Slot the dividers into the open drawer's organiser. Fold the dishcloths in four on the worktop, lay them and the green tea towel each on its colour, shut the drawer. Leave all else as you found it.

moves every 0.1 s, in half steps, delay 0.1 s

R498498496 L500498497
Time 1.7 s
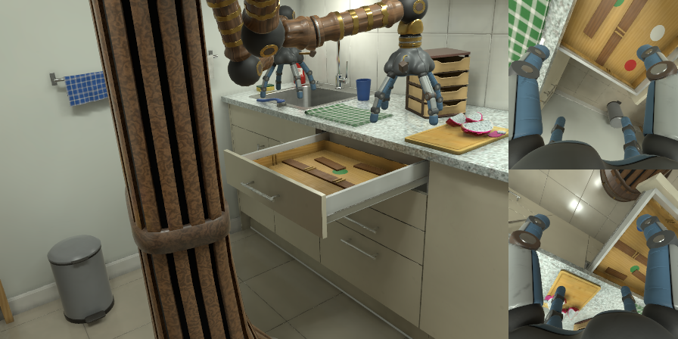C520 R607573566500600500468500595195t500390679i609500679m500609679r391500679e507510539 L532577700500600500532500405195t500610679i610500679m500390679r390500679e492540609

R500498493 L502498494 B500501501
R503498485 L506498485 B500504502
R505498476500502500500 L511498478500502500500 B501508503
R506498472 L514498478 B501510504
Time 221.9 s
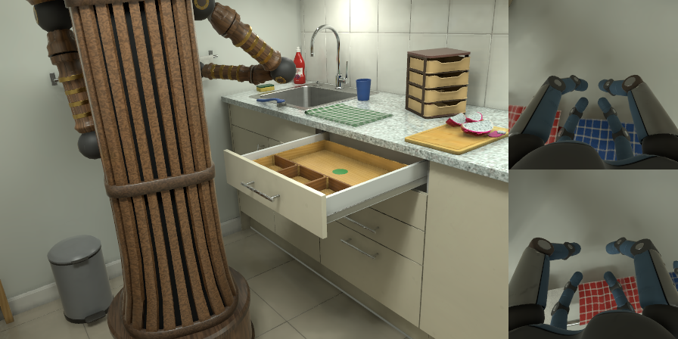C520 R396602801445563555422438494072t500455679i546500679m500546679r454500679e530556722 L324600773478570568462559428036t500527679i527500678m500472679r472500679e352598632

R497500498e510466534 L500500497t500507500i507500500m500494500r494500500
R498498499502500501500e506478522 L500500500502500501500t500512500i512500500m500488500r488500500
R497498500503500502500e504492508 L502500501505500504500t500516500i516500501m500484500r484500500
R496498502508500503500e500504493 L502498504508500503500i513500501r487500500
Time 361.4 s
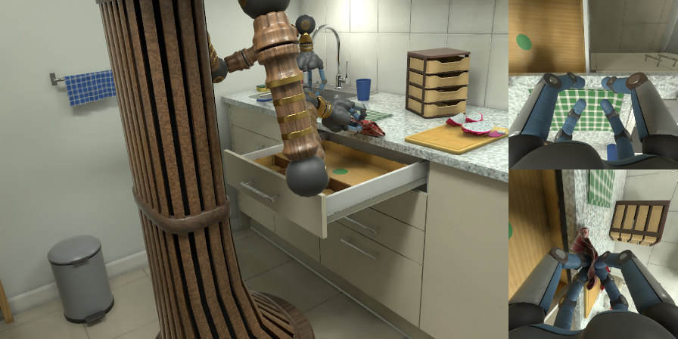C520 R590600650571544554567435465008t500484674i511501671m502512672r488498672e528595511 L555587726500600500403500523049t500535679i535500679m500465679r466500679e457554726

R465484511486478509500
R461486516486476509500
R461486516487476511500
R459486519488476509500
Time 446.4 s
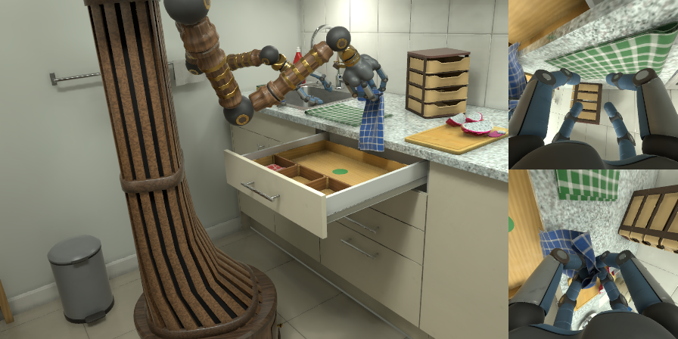C520 R610580660553578533584456469005t500486674i511501672m502511672r490496672e483579640 L571590729577564495454561565072t500546679i546500679m500454679r454500679e431553791

R529514518498500503500
R531512518498500503500
R531512518498500503500
R530512520498500503500r527504480
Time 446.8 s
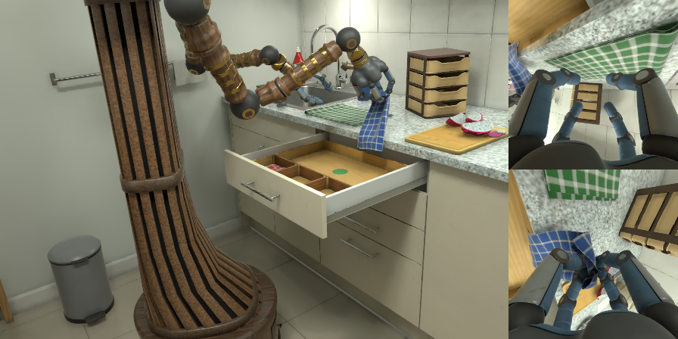C520 R619584665550580532586458470005t500486674i511500672m502511672r490496672e490574644 L571590729577564495454561565072t500546679i546500679m500454679r454500679e431553791

R529512518498500503500
R525508513498500503500
R518506509
R512504507
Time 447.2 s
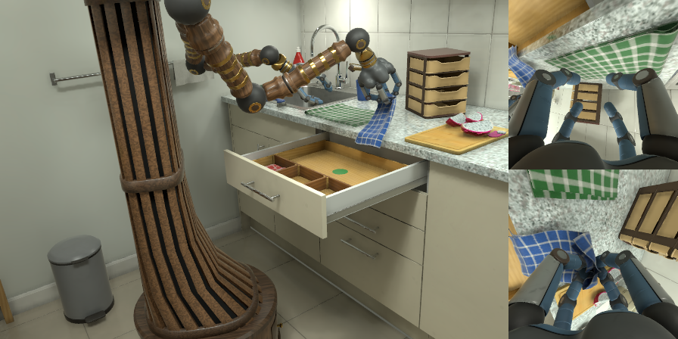C520 R624587668548582530587460471005t500486674i511500672m503511672r490496672e495570646 L571590729577564495454561565072t500546679i546500679m500454679r454500679e431553791

R506502505500502500500
hold
R498498499500500500500
hold
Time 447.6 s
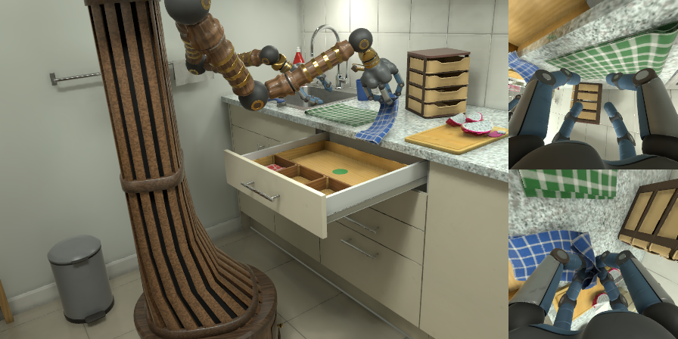C520 R627588670548583529587460470005t500486674i511500672m503511672r490496672e496569647 L571590729577564495454561565072t500546679i546500679m500454679r454500679e431553791

hold
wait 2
R498502496
R498506496
R498514496e499498502
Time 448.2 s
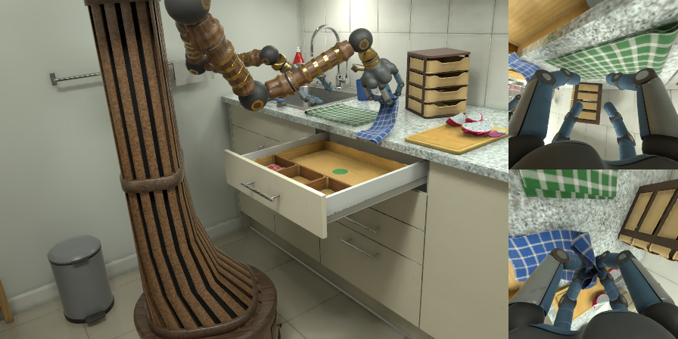C520 R627588670548583529587460471005t500486674i511500672m503511672r490496672e496569647 L571590729577564495454561565072t500546679i546500679m500454679r454500679e431553791

R498520496
R498524496
R496528495
R495524494
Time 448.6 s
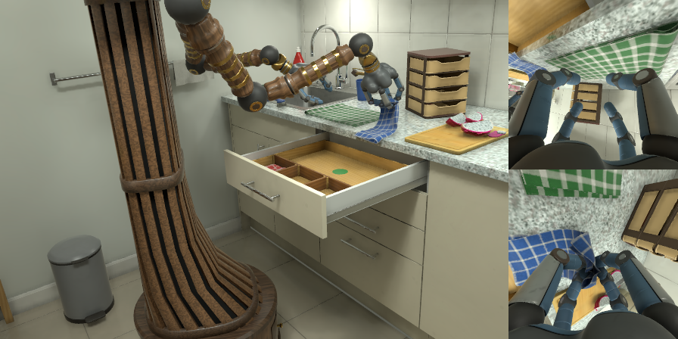C520 R627593669548583529587460471005t500486674i511500672m503511672r490496672e495571645 L571590729577564495454561565072t500546679i546500679m500454679r454500679e431553791

R493518492
R487510488502500497500
R479504485505500494500
R473502480506500492500
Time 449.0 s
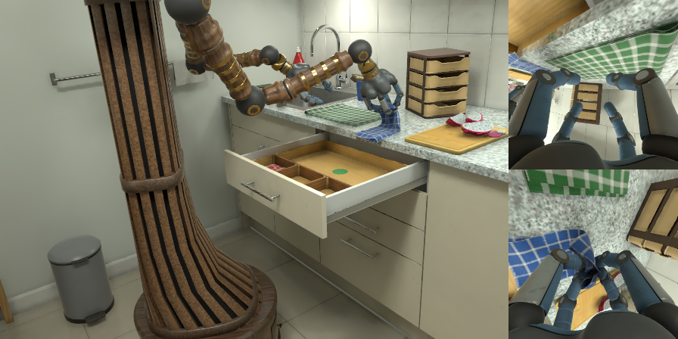C520 R625597668548582530587460470005t500486674i511500672m503511672r490496672e492573643 L571590729577564495454561565072t500546679i546500679m500454679r454500679e431553791

R468502476506498492500
R467502474506500492500
R468504476506500492500
R469508478506500492500e463528466
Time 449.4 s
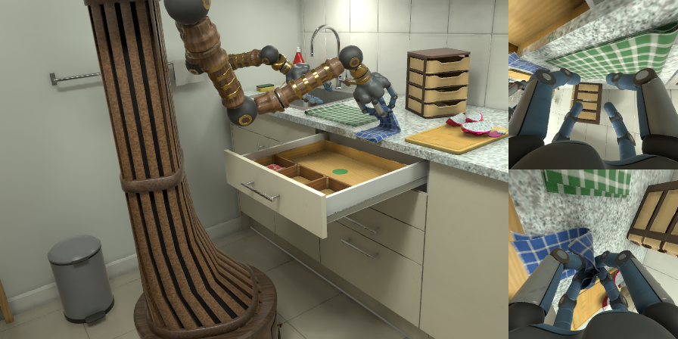C520 R619598664553578533584456469005t500486674i511500672m503511672r490496672e484581636 L570590729577564495454561565072t500546679i546500679m500454679r454500679e431553791

R473510480506500492500
R474512481507500490500
R473514480507500490500
R473516480507498490500
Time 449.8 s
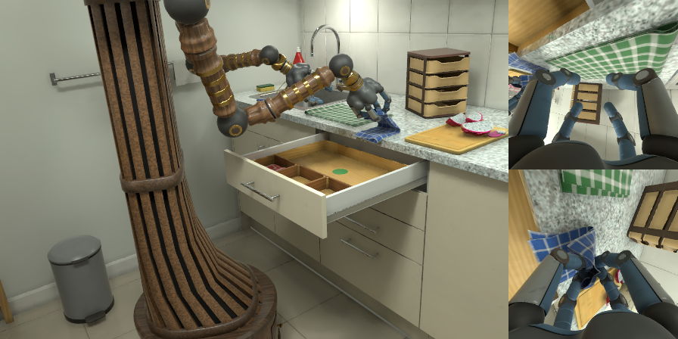C520 R613600660559572536581452467005t500486674i511500672m503511672r490496672e475588626 L571590729577564495454561565072t500546679i546500679m500454679r454500679e431553791

R474518481507498490500
R476518482507500490500
R476520485507500490500
R479518485505500489500
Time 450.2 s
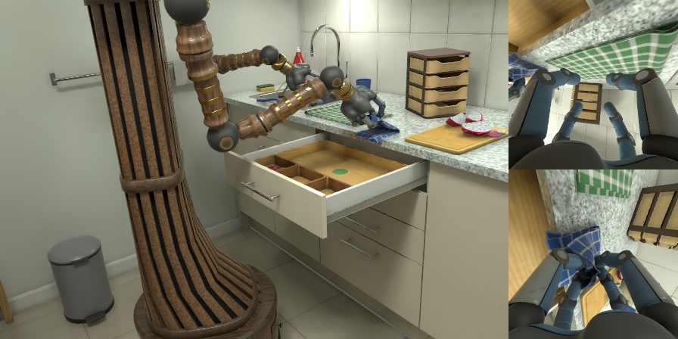C520 R608604656564566540577447464005t500486674i511500672m503511672r490496672e468595609 L571590729577564495454561565072t500546679i546500679m500454679r454500679e431553791

R482518484504500491500
R485516489506498492500
R487514491506498495500
R490510493505498496500
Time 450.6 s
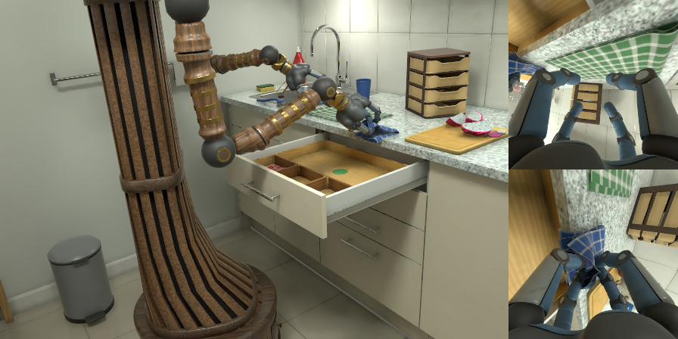C520 R605607654568560542573443462005t500486674i511500672m503511672r490496672e467598583 L571590729577564495454561565072t500546679i546500679m500454679r454500679e431553791

R492506494
R492504497501500498500e499500492
R497500498e496502505
hold
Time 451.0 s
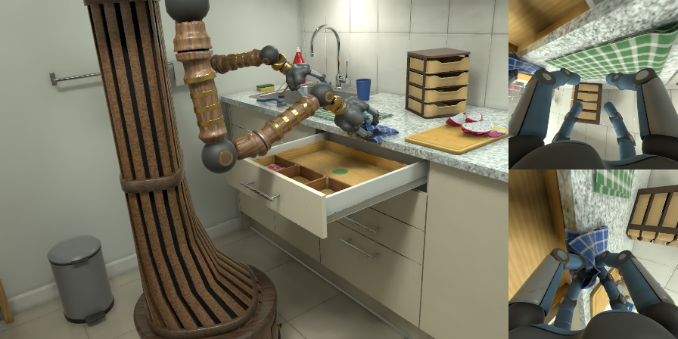C520 R603609653569557543572443461005t500486674i511500672m503511672r490496672e467598573 L571590729577564495454561565072t500546679i546500679m500454679r454500679e431553791

hold
hold
hold
R497496498
R497494500498500499500t500514491i478500485m497479486r520504486
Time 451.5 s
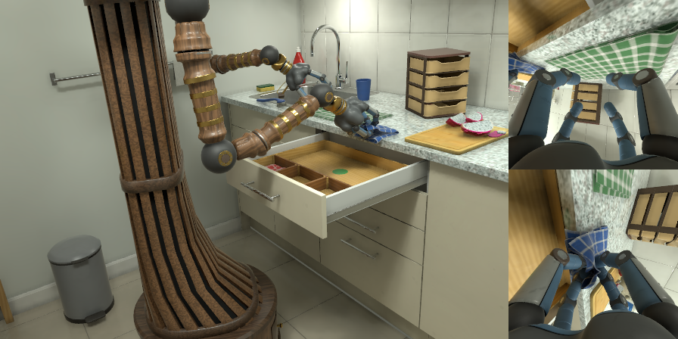C520 R603609653569557544572443461005t500486674i511500672m503511672r490496672e467598573 L571590729577564495454561565072t500546679i546500679m500454679r454500679e431553791

R498492499t500500499i497500498m497498498r502504498
R498492499t500490504i511500505m497512505r488504505
Rt500482505i521500507m498521507r479504507
R497494498t500488505i517500507m499517507r483503507
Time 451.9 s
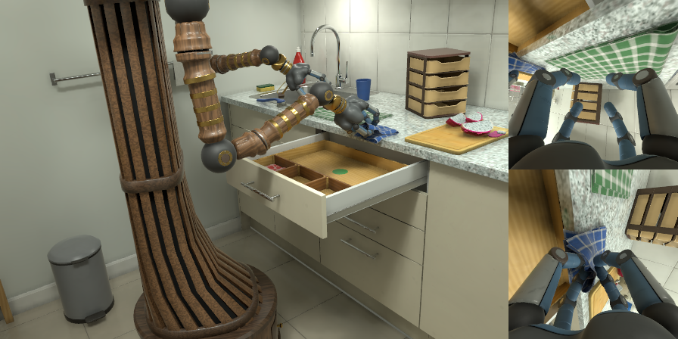C520 R603608654569558543572442462017t500480676i516500675m500517675r483499675e467598575 L571590729577564495454561565072t500546679i546500679m500454679r454500679e431553791

R498492496t500491502i512500503m500512503r487501503
R498492496t500498500i503500500m500503500r496500500
R498494499t500494499i507500499m500506499r494500499
R498494499t500494500m500506500r494500500
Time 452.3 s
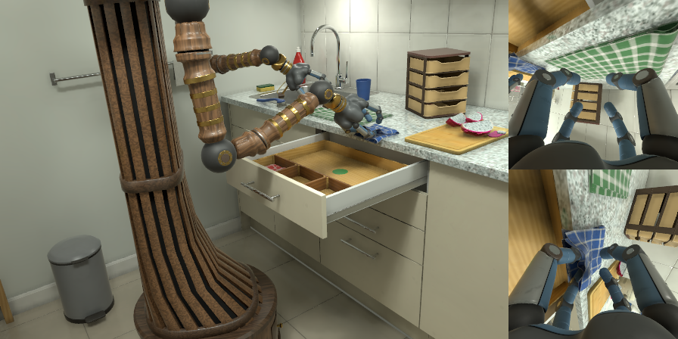C520 R603607653570558543572442462043t500468679i531500679m500531679r468500679e467598575 L571590729577564495454561565072t500546679i546500679m500454679r454500679e431553791

Rt500495500
R498498496
Ri501500500m500501500
hold
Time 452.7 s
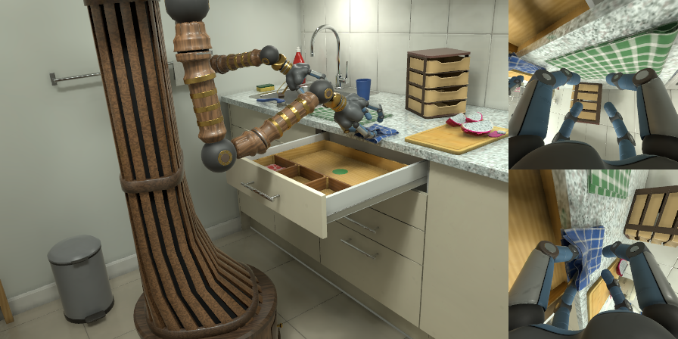C520 R603606654570558543572442462055t500463679i537500679m500537679r463500679e467598576 L571590729577564495454561565072t500546679i546500679m500454679r454500679e431553791

hold
R494498495i501500500
R489500492501500498500t500499500i502500500m500502500r499500500
R482500487502500497500
R475500484504500495500t500498500i502500500m500502500r498500500
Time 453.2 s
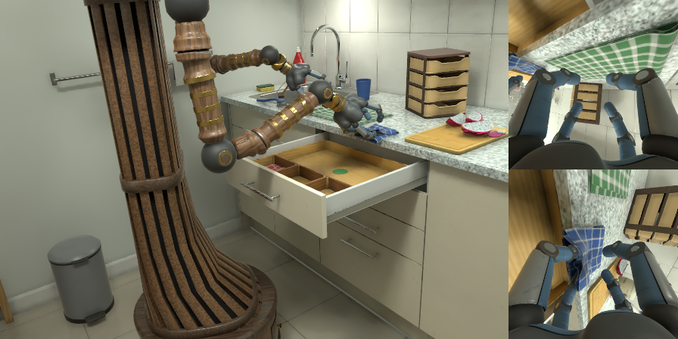C520 R602606653570557543571442461056t500462679i538500679m500538679r462500679e467598572 L571590729577564495454561565072t500546679i546500679m500454679r454500679e431553791

R470500480504500495500t500498500i502500500m500502500r498500500
R470504480504500495500t500498500i502500500m500502500r497500500
R473504483505500494500t500498500i502500500m500502500
R475504484506500492500t500498500i502500500m500502500r498500500e491484438
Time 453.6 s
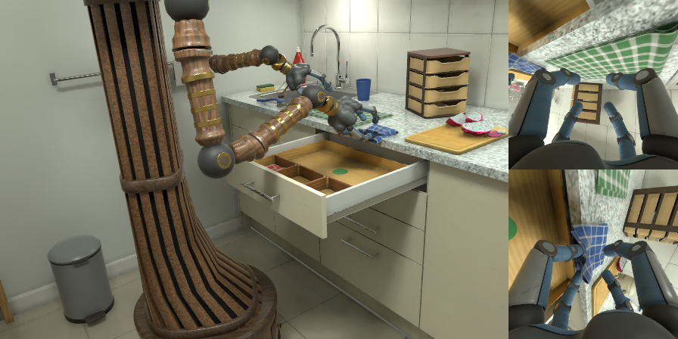C520 R596607649573553544569440459061t500460679i540500679m500540679r460500679e466595553 L571590729577564495454561565072t500546679i546500679m500454679r454500679e431553791

R477506483507500490500t500497500i503500500m500503500r498500500
R476508485508498489500r498500500
R478510486508498489500t500497500i503500500m500503500r497500500
R478512486508500489500
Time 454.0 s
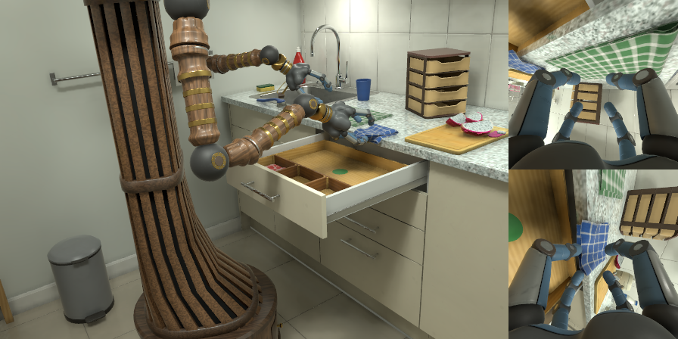C520 R591608646576545547564437456067t500457679i543500679m500543679r457500679e461592542 L571590729577564495454561565072t500546679i546500679m500454679r454500679e431553791

R479512487508500489500t500497500i503500500m500503500r496500500
R481512489508500489500
R484514491507500490500t500497500i504500500m500504500r496500500
R488514493504500491500i502500500m500502500r498500500
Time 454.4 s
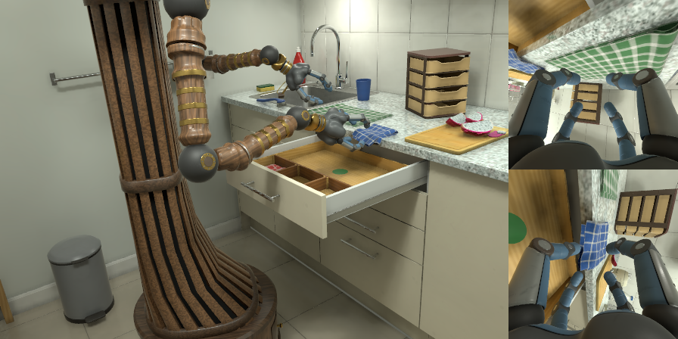C520 R588610644579537549559434453073t500454679i546500679m500546679r454500679e456591539 L571590729577564495454561565072t500546679i546500679m500454679r454500679e431553791

R491508496503498492500t500496500i504500500m500504500r496500500
R494504495
R495502496501500498500
hold
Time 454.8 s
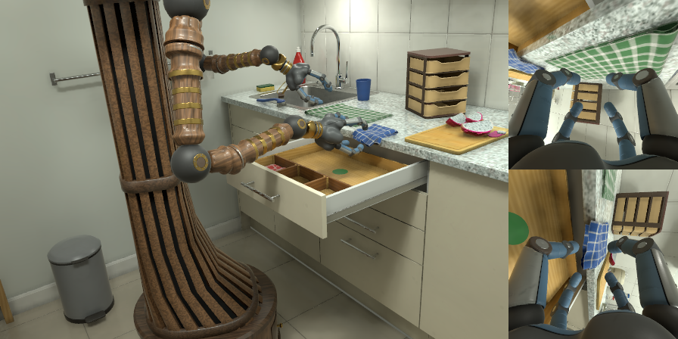C520 R586612644581531550556433452080t500450679i550500679m500550679r450500679e452590538 L571590729577564495454561565072t500546679i546500679m500454679r454500679e431553791

hold
hold
R500502500501500498500t500498500i502500500m500502500r498500500
R500506500502500497500
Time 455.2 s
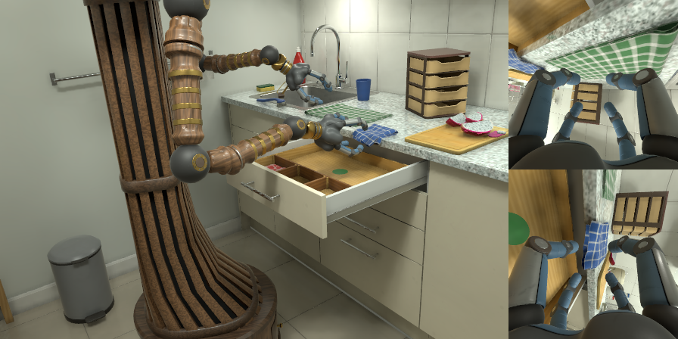C520 R586613644581531550556433451082t500449679i551500679m500551679r449500679e451590539 L571590729577564495454561565072t500546679i546500679m500454679r454500679e431553791

R502512501504500495500t500496500i504500500m500504500r496500500
R504518505505500494500t500498500i502500500m500502500r498500500
R506520509505500494500t500495500i505500500m500505500r495500500
R506520509506500492500t500498500i502500500m500502500r498500500
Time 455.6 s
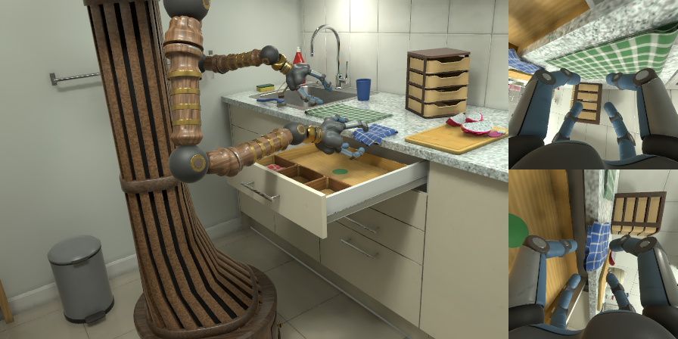C520 R587615644582527551553432450089t500446679i554500679m500554679r446500679e449591542 L571590729577564495454561565072t500546679i546500679m500454679r454500679e431553791

R507516510506500492500t500496500i505500500m500505500r495500500
R511512508506500492500t500498500i502500500m500502500r498500500
R511508508504500495500t500495500i505500500m500505500r495500500
R514504508502500497500t500497500
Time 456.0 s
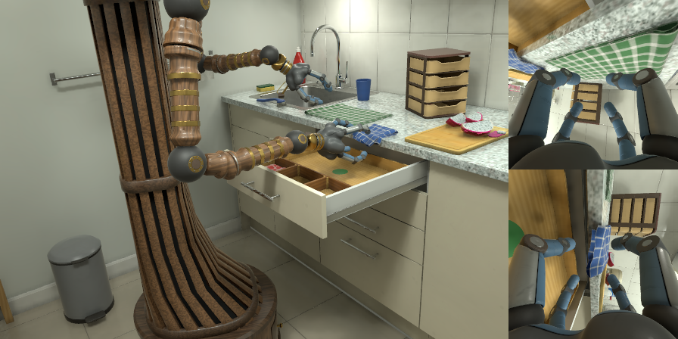C520 R589619647583520552549431447097t500442679i558500679m500558679r442500679e447594548 L571590729577564495454561565072t500546679i546500679m500454679r454500679e431553791

R517502510
R519502511
R521500513
R521500513
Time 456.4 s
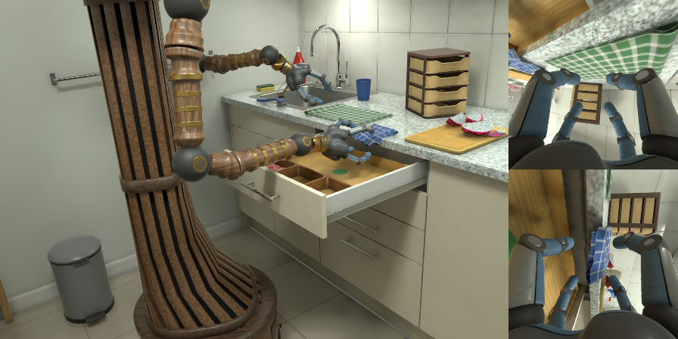C520 R594620650584518552548431446103t500439679i561500679m500561679r438500679e451595553 L571590729577564495454561565072t500546679i546500679m500454679r454500679e431553791

R521500513501500498500
R519498511
R512500507
R508498503
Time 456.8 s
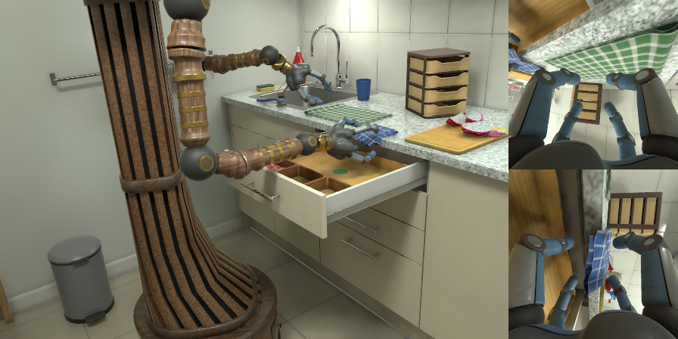C520 R598620653584517552548431446103t500439679i561500679m500561679r438500679e454596556 L571590729577564495454561565072t500546679i546500679m500454679r454500679e431553791

hold
hold
hold
R498498499t500502499i497500499m500496499r504500499
R497496498t500507499i489500498m500489498r511500498
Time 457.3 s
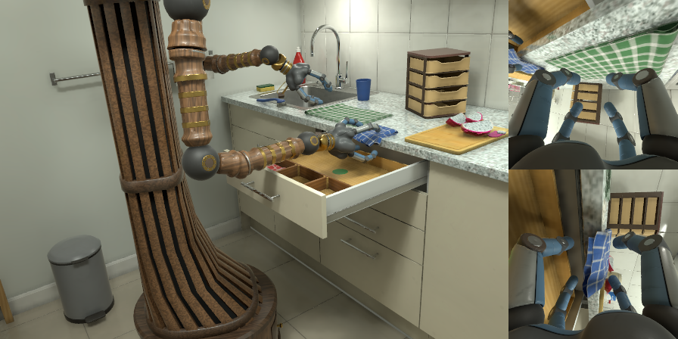C520 R599620653584517552548431446103t500439679i561500679m500561679r438500679e456596557 L571590729577564495454561565072t500546679i546500679m500454679r454500679e431553791

R497494498t500504500i496500500m500496500r505500500
R497494498t500508499i489500498m500488498r512500498
R497494498t500501501i500500501m500499501r501500501
R498494496t500503499i495500499m500494499r505500499
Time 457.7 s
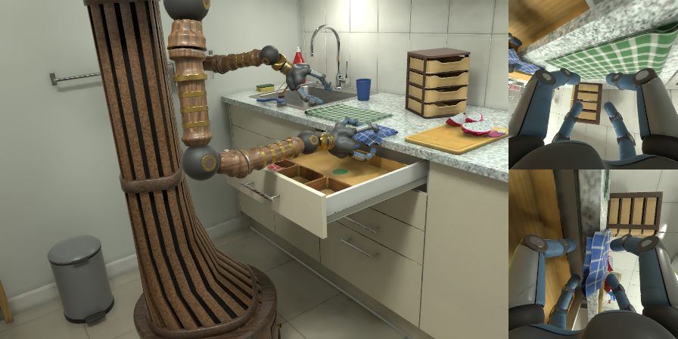C520 R599619654584517552548431446089t500445678i554500678m500553678r447500678e455596557 L571590729577564495454561565072t500546679i546500679m500454679r454500679e431553791

R498494496t500512497i484500496m500484496r516500496
R495494496t500504501i497500501m500498501r502500501
R495494496t500501502m500503502
R495494496t500501501i499500501m500498501r502500501
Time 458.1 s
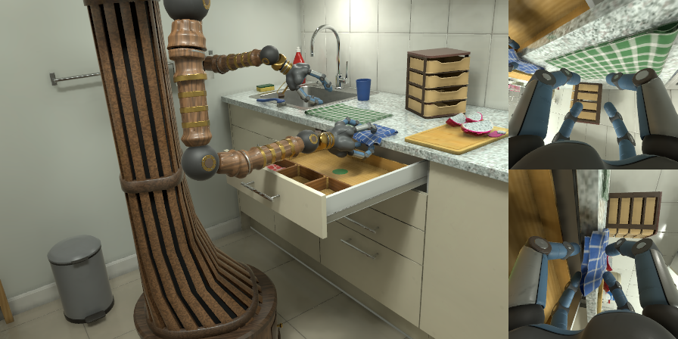C520 R598618653584517552548431446072t500453678i545500677m500544678r456500678e455596556 L571590729577564495454561565072t500546679i546500679m500454679r454500679e431553791

R495494496t500501500i500500501m500500501r500500501
R495494496t500504499i495500499m500494499r506500499
R497494498t500512496i483500495m500484494r517500494
R497494498t500504500i497500500m500497500r503500500
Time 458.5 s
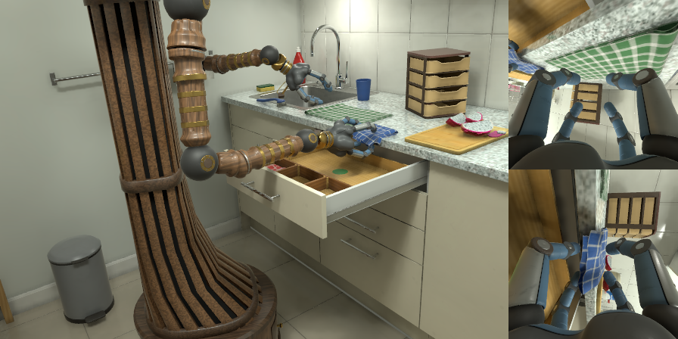C520 R598617653584517552548431446070t500454678i545500678m500544679r456500679e455596555 L571590729577564495454561565072t500546679i546500679m500454679r454500679e431553791

Rt500501502i501500502e504498495
R497496498t500500501i499500501m500499501r501500501
R497496498t500500501i501500501m500501501r500500501
R498494496t500504501i497500501m500497501r503500501
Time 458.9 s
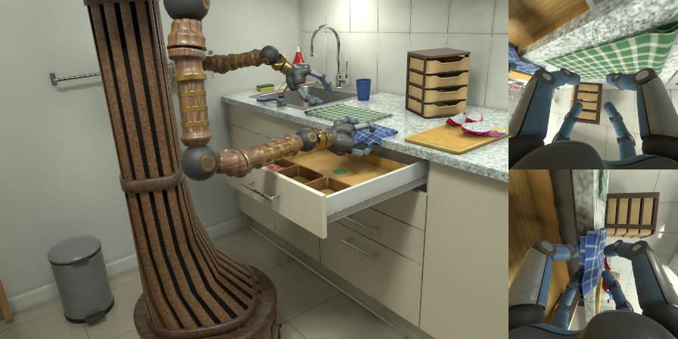C520 R598617653584517552548431446059t500459678i539500678m500538678r462500678e455595554 L571590729577564495454561565072t500546679i546500679m500454679r454500679e431553791

hold
R497496498t500505500i496500500m500496500r504500500
R497494498t500507497i491500497m500491497r509500497
Rt500518492i476500489m500476489r524500489
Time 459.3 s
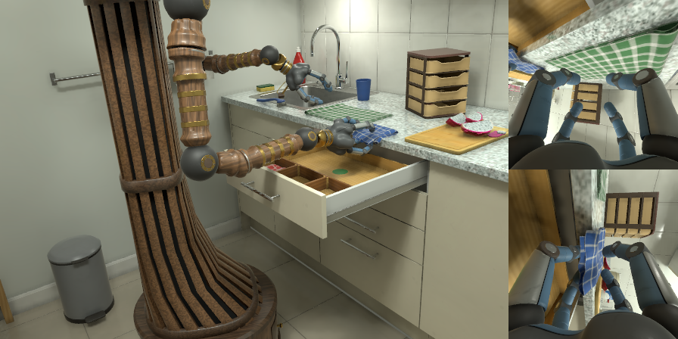C520 R598616653584517552548431446052t500464679i536500679m500535679r465500679e455595554 L571590729577564495454561565072t500546679i546500679m500454679r454500679e431553791

Rt500524488i466500481m500466481r534500481
Rt500516493i478500488m500478488r522500488
Rt500503500i495500500m499495499r506500499
Rt500497503i503499504m497502503r498502503
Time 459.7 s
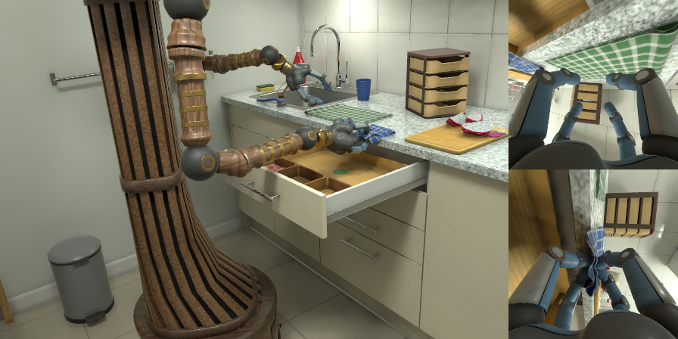C520 R598615652584517552548431446009t500483671i511501667m503512668r488498668e455595554 L571590729577564495454561565072t500546679i546500679m500454679r454500679e431553791

Rt500496503i506499505m497505504r495502504
Rt500496503i507500505m498506504r495502504
Rt500496503i507500504m499506504r494501504
Rt500496503i506500504m500506504r495500504
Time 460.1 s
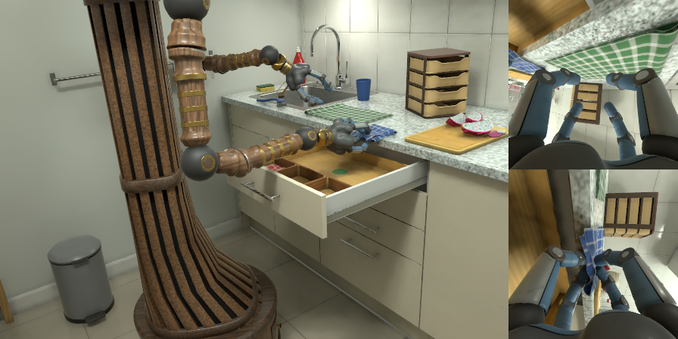C520 R597615652584517552548431446019t500479675i517500673m500517673r483500673e455595554 L571590729577564495454561565072t500546679i546500679m500454679r454500679e431553791

Ri505500503r496500503
Rm500503502r497500502
hold
R497498498
R496494499498500499500t500499501i502500501m500502501r498500501
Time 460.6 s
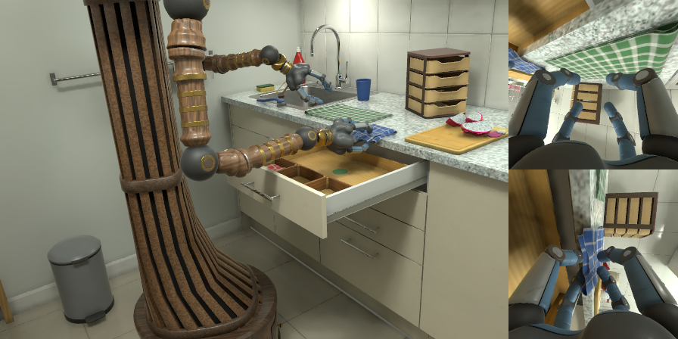C520 R597615652584517552548431446029t500475678i524500677m500523677r477500677e455595554 L571590729577564495454561565072t500546679i546500679m500454679r454500679e431553791

Rt500498501
R498494499t500503499i495500498m500495498r505500498
R500494497t500510495i485500493m500485493r515500493
R500494497t500518490i474500485m500474485r526500485
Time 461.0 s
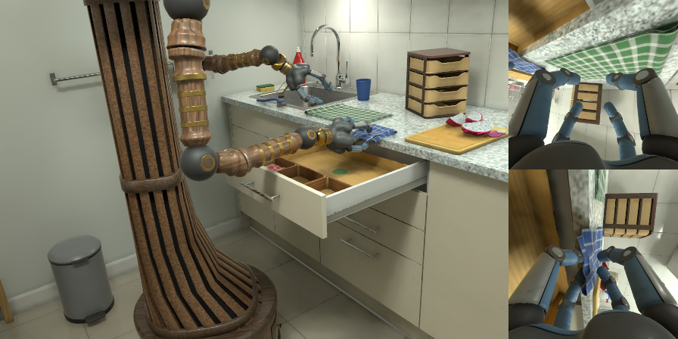C520 R597614653584517552547430447021t500478676i519500675m500519675r482500675e455595554 L571590729577564495454561565072t500546679i546500679m500454679r454500679e431553791

R498494499t500523485i468500477m500468477r532500477
Rt500519487i473500480m498472479r528502479
R498496499t500518488m497475481
R500496500t500518488
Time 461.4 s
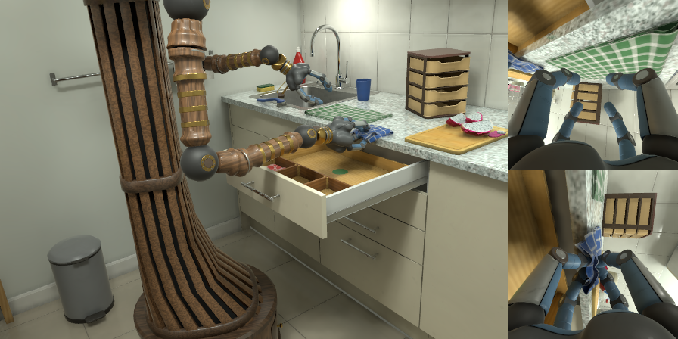C520 R597614653584517552547430447006t500485673i512501672m503510671r490496671e455595553 L571590729577564495454561565072t500546679i546500679m500454679r454500679e431553791

hold
R501498498i473499480m497475481
R501498498
R500496500
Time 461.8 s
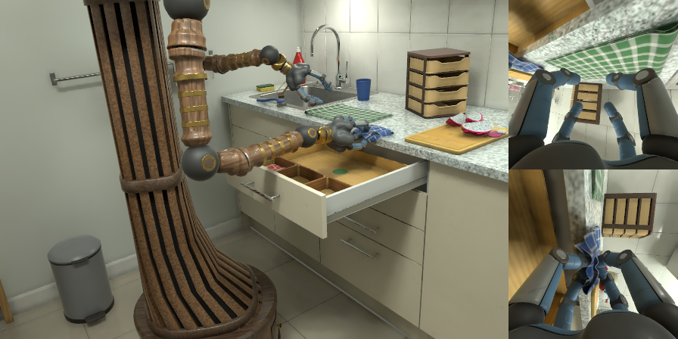C520 R598613653584517552548430447005t500485673i512501672m503510671r490496671e456595554 L571590729577564495454561565072t500546679i546500679m500454679r454500679e431553791

R501496498
R501496498
R500498500
R500498500
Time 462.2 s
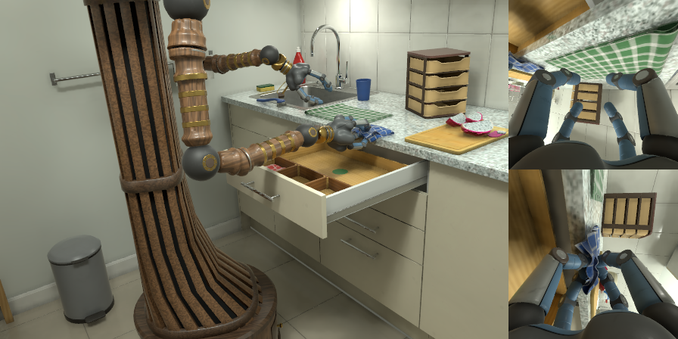C520 R598613653584517552548430447005t500485673i512501672m503510671r490496671e456595554 L571590729577564495454561565072t500546679i546500679m500454679r454500679e431553791

hold
hold
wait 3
R498496499499500502500
R498492499498500503500
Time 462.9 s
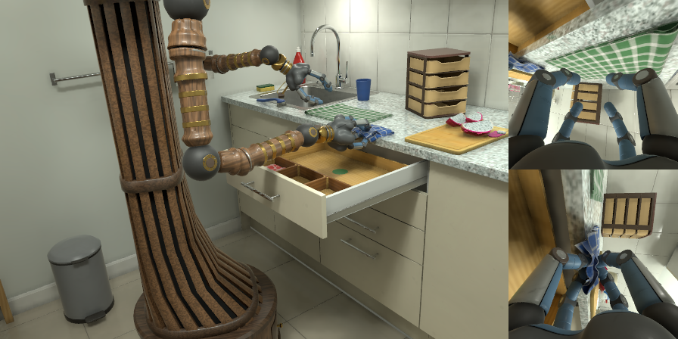C520 R599613653584517552547430447005t500485673i512501672m503510671r490496671e456595554 L571590729577564495454561565072t500546679i546500679m500454679r454500679e431553791

R500490500498500506500
R501490498497500508500
R501486498494500508500
R504482498493502510500e526498492
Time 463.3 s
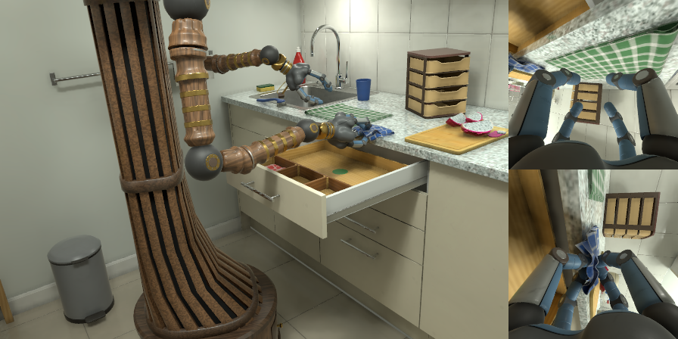C520 R599611654583523551551431449006t500485673i512501672m503510671r490496671e460595552 L571590729577564495454561565072t500546679i546500679m500454679r454500679e431553791

R503478500493500512500e529498494
R502476501492500514500e526500502
R500474500491500516500
R500470500490500517500
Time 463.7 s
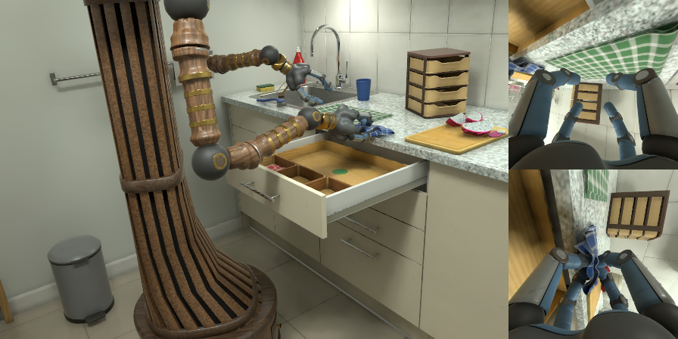C520 R600607654580534549557433452006t500485673i512501672m503510671r490496671e465595552 L571590729577564495454561565072t500546679i546500679m500454679r454500679e431553791

R500466500489500519500
R498462499486500522500e509514576
R500460497486500522500e496520614
R498462496487500518500
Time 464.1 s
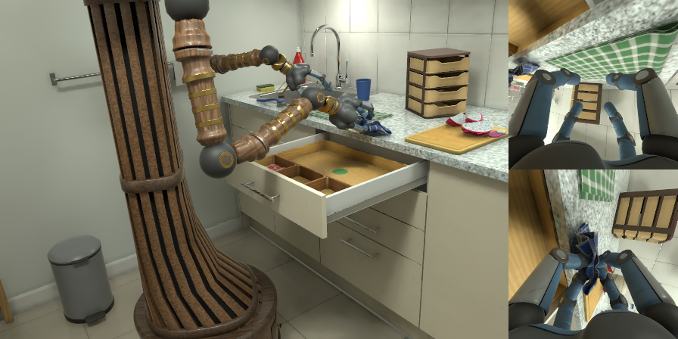C520 R600601654574548546566438458005t500485673i512501672m503510671r490496671e468596560 L571590729577564495454561565072t500546679i546500679m500454679r454500679e431553791

R496468495488502516500
R498472493488502516500
R499474492490502517500e493488658
R499474492490502517500
